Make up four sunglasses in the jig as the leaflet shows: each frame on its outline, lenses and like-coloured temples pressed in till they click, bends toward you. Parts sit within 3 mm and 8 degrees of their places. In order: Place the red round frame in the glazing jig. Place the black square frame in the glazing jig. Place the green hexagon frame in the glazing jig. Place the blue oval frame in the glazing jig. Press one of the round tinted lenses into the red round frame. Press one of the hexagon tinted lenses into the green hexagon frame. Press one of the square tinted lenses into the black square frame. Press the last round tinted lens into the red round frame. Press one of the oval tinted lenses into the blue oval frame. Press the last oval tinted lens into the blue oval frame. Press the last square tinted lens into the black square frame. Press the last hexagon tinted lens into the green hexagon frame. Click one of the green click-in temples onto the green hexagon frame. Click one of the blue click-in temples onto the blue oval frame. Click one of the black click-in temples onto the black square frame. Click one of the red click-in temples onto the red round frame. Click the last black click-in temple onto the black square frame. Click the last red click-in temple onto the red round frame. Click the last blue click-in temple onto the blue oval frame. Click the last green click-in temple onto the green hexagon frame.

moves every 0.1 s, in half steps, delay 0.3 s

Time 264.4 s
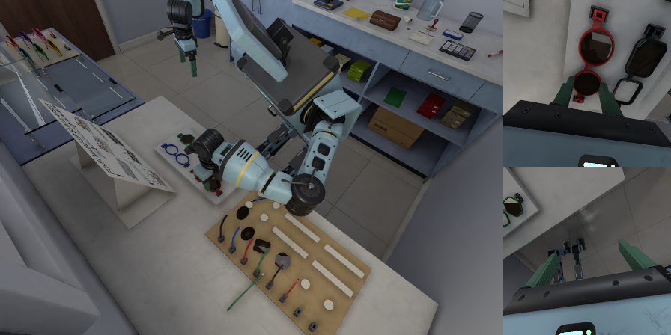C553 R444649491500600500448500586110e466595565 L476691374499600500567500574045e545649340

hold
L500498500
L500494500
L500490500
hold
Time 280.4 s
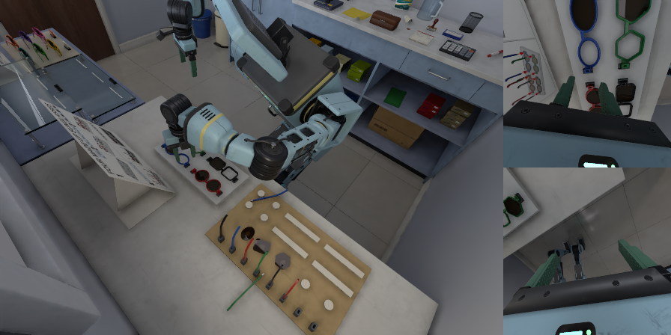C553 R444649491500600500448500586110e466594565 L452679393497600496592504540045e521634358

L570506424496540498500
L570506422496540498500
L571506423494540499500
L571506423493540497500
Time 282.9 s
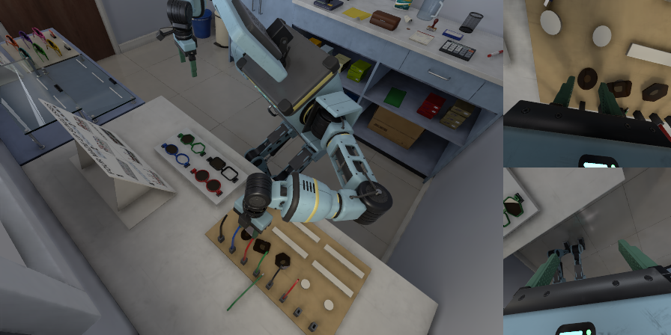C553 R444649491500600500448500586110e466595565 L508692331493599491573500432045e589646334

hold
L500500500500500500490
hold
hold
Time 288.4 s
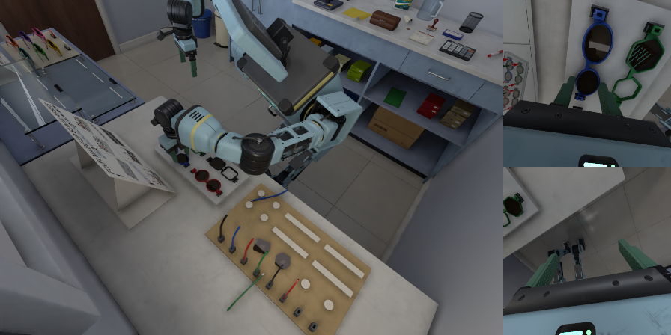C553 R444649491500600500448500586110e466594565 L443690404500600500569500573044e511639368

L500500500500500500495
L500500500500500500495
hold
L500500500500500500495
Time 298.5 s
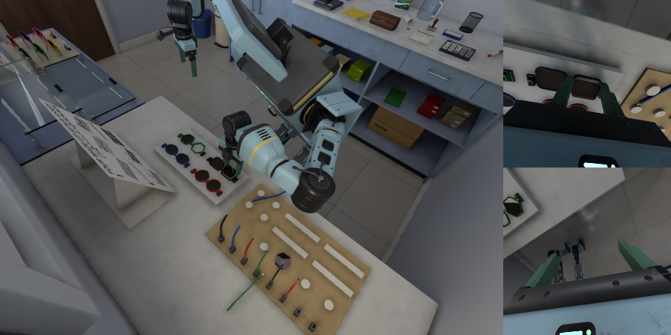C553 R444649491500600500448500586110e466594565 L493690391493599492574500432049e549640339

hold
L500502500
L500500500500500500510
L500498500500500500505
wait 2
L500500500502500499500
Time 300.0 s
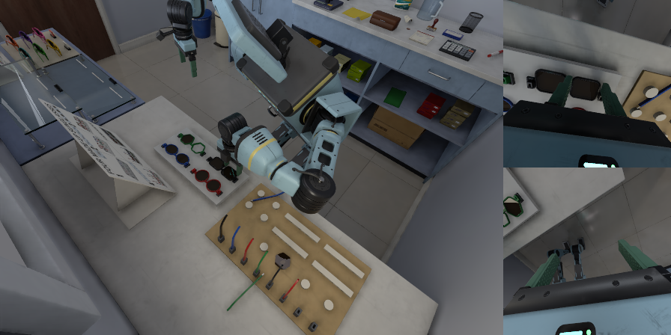C553 R444649491500600500448500586110e466595565 L493690392500600500574500432054e549641339

hold
L500500500500500500495
hold
L500500500500500500495
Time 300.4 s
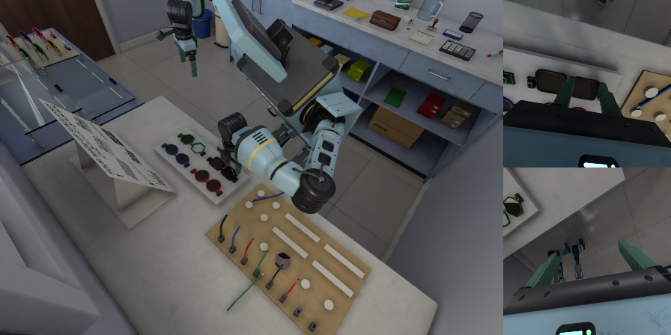C553 R444649491500600500448500586110e466595565 L493690392500600500574500432044e549641339

hold
L500500500500500500495
hold
L500500500500500500495
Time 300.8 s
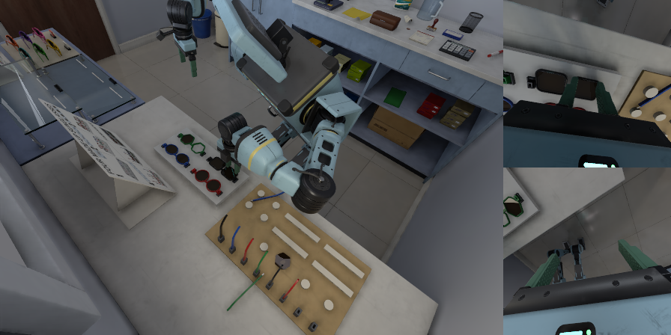C553 R444649491500600500448500586110e466595565 L493690392500600500574500432034e549641339

hold
L500500500500500500495
hold
L500500500500500500495
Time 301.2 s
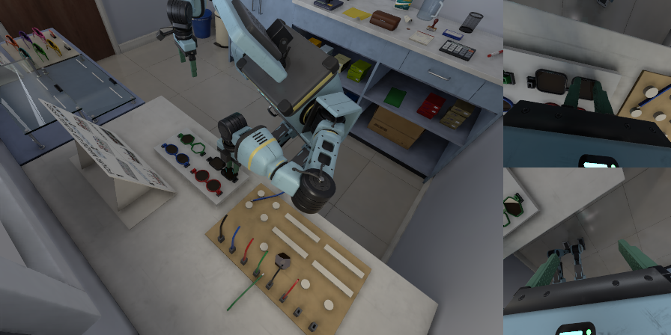C553 R444649491500600500448500586110e466595565 L493690392500600500574500432024e549641339

hold
L498500497
L488502486
L480504477
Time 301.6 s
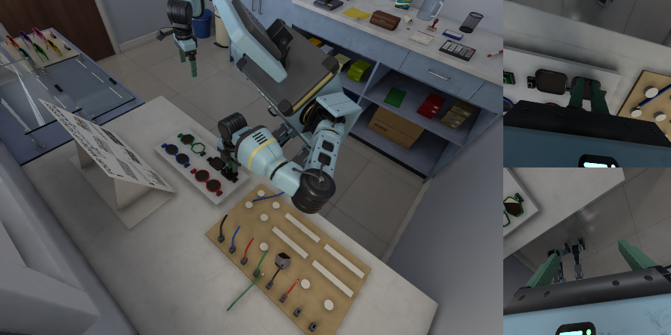C553 R444649491500600500448500586110e466595565 L493690392500600500574500432014e549641339

L486506483
L494508494
L500506500
hold
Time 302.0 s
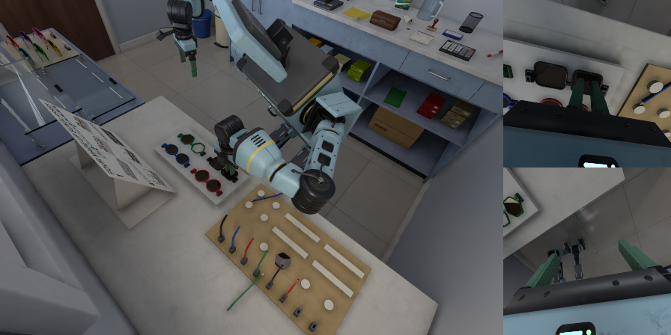C553 R444649491500600500448500586110e466595565 L491690389500600500574500432014e549641339

L500502500
hold
hold
L500510500
L500518500
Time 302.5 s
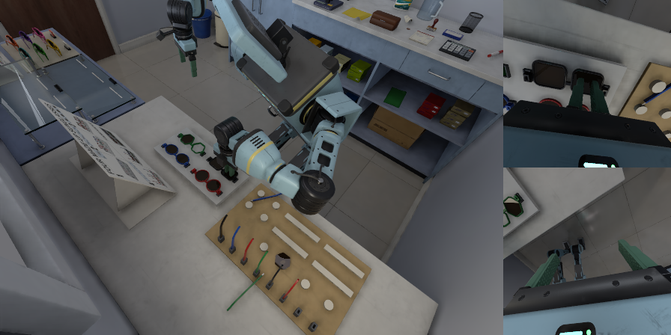C553 R444649491500600500448500586110e466595565 L490691389500600500574500432014e549642339

L500524500
L500530500
hold
hold
hold
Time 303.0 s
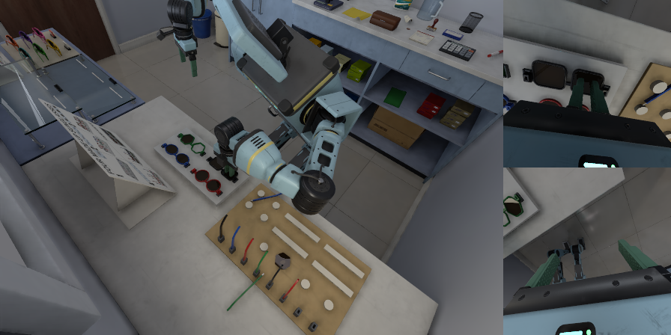C553 R444649491500600500448500586110e466595565 L490692389499600500574500432014e549643339

L500512500
L500490500
L502456496e504474502
Re501494502 L506426491500500500538e513460501
L519438468498494501500e533474492
L533466442498488501500e561490483
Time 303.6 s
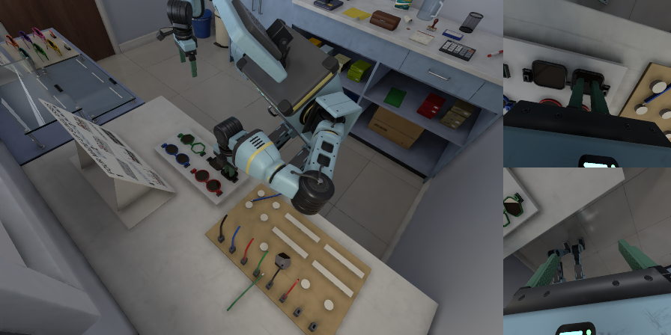C553 R444649491500600500448500586110e466595565 L490691388500600500574500432014e549642339

L544486422498486501500
L550498413497484502500
L551504411497482502500
L553506409497482499500
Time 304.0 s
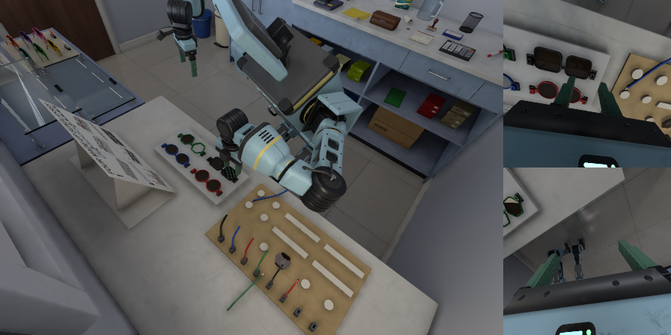C553 R444649491500600500448500586110e466594565 L494679381499600499577500436051e557637337

L551506408497482499500
L551504408497484502500e580510504
L553504409497484502500
L553504409496482501500
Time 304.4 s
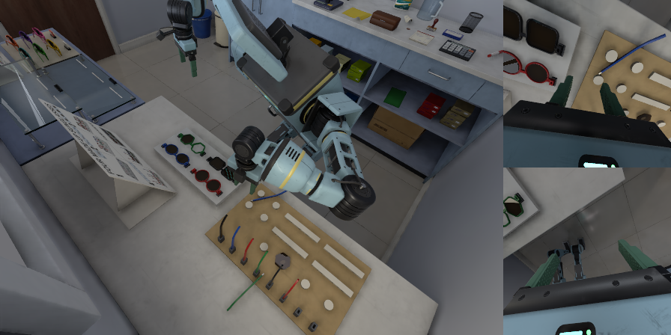C553 R444649491500600500448500586110e466594565 L506679362499600497584500446052e576641334

L551506408496482501500
L551504408496482501500
L553504409496482501500
L551504411497484502500
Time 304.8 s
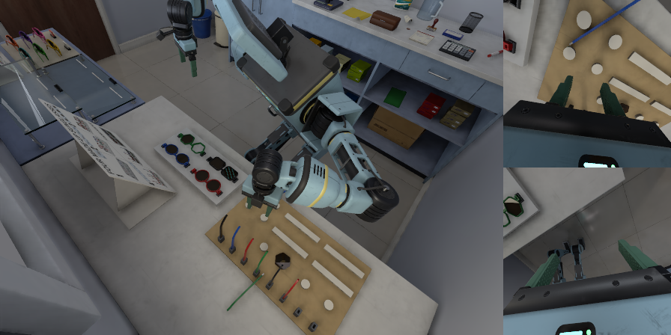C553 R444649491500600500448500586110e466594565 L517680341498600495591500458052e593644335

L545504417497486502500
L540504427496486501500
L529504447497490499500
L518502469498494501500
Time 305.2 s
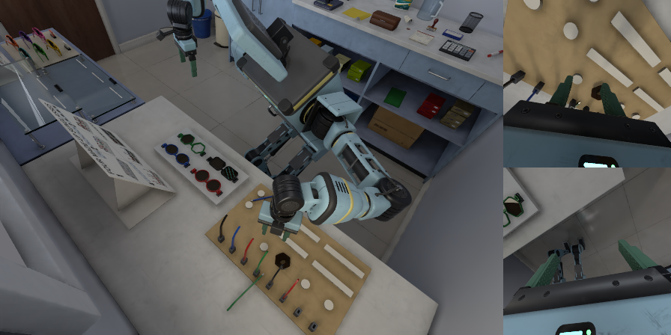C553 R444649491500600500448500586110e466594565 L529681321498600492595500470052e604646337

L507500486
hold
L500500500
hold
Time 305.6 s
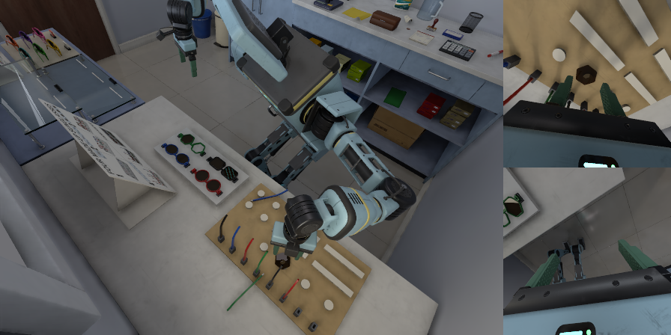C553 R444649491500600500448500586110e466594565 L535682309498600491597500477052e607647339

hold
L496516501500494500500
L493532500500490500500
L493538500500492500500
L494536499498494501500
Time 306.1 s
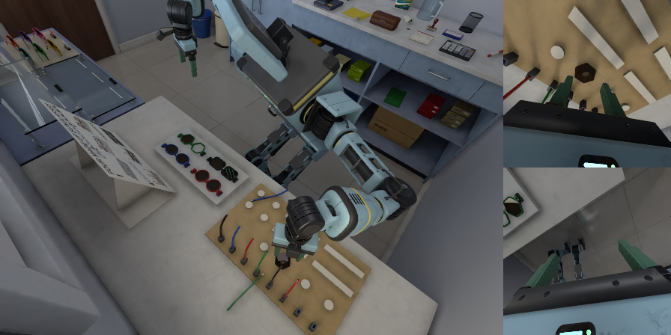C553 R444649491500600500448500586110e466594565 L536682308497599490598500478052e607647339

L499530498498496501500
L499522498
L500514500
hold
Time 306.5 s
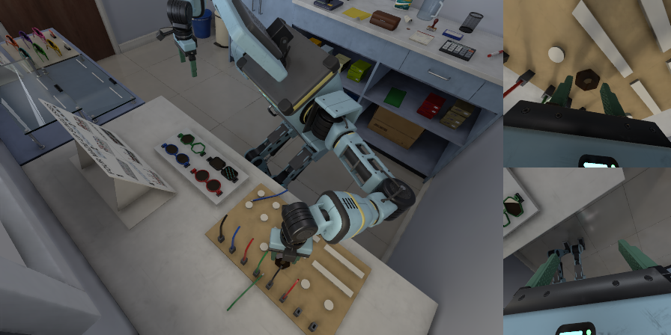C553 R444649491500600500448500586110e466594565 L534690308498599489599500484052e607648339

hold
L500498500500500500490
hold
hold
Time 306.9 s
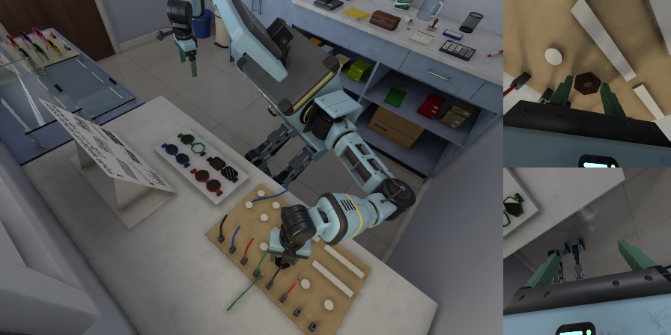C553 R444649491500600500448500586110e466594565 L534693308498599489599501485052e608649339

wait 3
L500482500500500500495
L501460504
L498442511
L492436520499498498500
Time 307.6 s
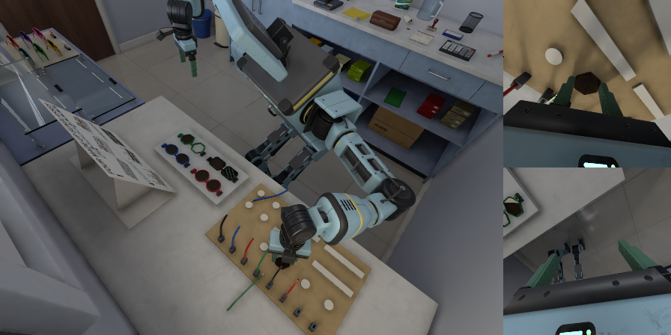C553 R444649491500600500448500586110e466594565 L534692308498599489599501485045e608649339

Re501500502 L473456542501490497500e476482492
L455482566502482499500
L442496579500478500500
L440504586500478500500
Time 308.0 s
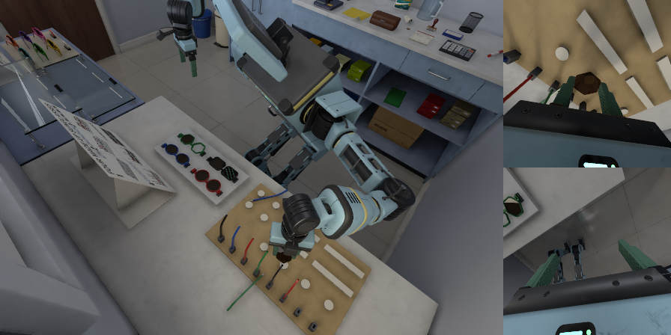C553 R444649491500600500448500586110e466594565 L533681310498599489599500485045e606647338

L436506588500478500500
L436506588500476500500
Re500500500 L436504588501476502500e427482491
L436504588501476502500e421478497
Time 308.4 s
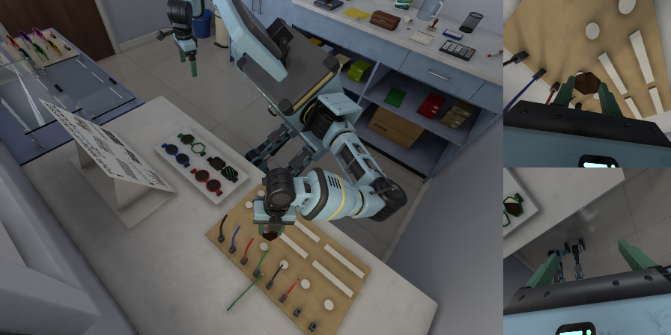C553 R444649491500600500448500586110e466594565 L524679324500599489600500499045e597644336

L436504588500476500500
L436506588502478499500
L436506588503478501500
L435504587501476502500
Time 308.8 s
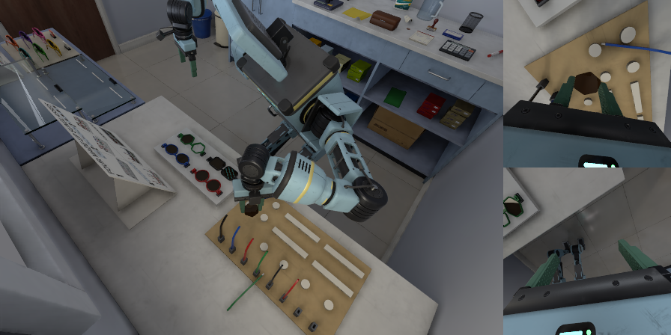C553 R444649491500600500448500586110e466594565 L508680347502599489598500519045e580641334

L436504588500476500500e406484525
L436504588500478500500e406484532
L436504588499478503500e407486538
L436506588499476503500e409490544
